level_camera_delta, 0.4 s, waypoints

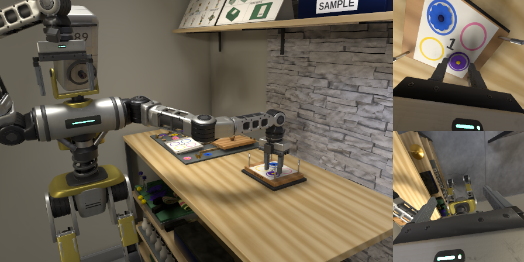R -344 120 817, 0 100 0, -89 0 -46, 110. L 285 518 1138, 0 100 0, 67 0 -74, 48. Base. Camera 571, -1 29 96, 100 4 0

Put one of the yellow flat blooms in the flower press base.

R499500500 L468437553500500499497 B499500500
